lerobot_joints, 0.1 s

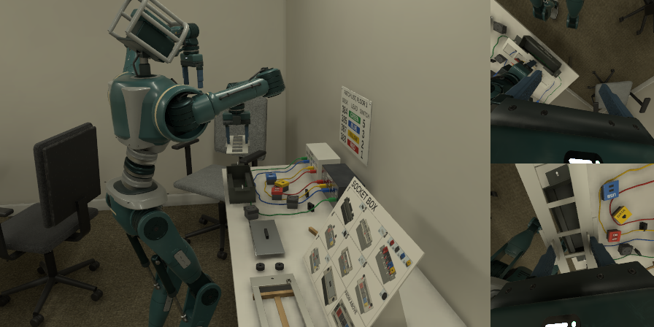R joints 104 15 -105 101 -78 77 29, 398 -1 223, 0 -1 -100, 82 -57 0, 63. L joints 144 48 -105 118 -46 97 -111, 305 177 449, 0 0 -100, 0 100 0, 110. Torso joints 433. Base. Camera -540 -1406 728, 54 77 -34, 82 -58 -3
{"right_j1.pos": 104.4, "right_j2.pos": 14.6, "right_j3.pos": -105.3, "right_j4.pos": 101.5, "right_j5.pos": -78.1, "right_j6.pos": 76.6, "right_j7.pos": 28.6, "right_grip.pos": 57, "left_j1.pos": 144.4, "left_j2.pos": 48.0, "left_j3.pos": -104.6, "left_j4.pos": 118.4, "left_j5.pos": -46.3, "left_j6.pos": 97.2, "left_j7.pos": -111.4, "left_grip.pos": 100, "t1.pos": 433.0, "forward.pos": 0.0, "left.pos": 0.0, "turn_left.pos": 0.0}

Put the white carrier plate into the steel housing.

{"right_j1.pos": 100.1, "right_j2.pos": 8.0, "right_j3.pos": -106.9, "right_j4.pos": 96.7, "right_j5.pos": -81.1, "right_j6.pos": 73.6, "right_j7.pos": 26.4, "right_grip.pos": 48, "left_j1.pos": 144.3, "left_j2.pos": 48.0, "left_j3.pos": -104.6, "left_j4.pos": 118.4, "left_j5.pos": -46.3, "left_j6.pos": 97.2, "left_j7.pos": -111.4, "left_grip.pos": 100, "t1.pos": 432.8, "forward.pos": -0.2, "left.pos": -0.1, "turn_left.pos": 0.0}
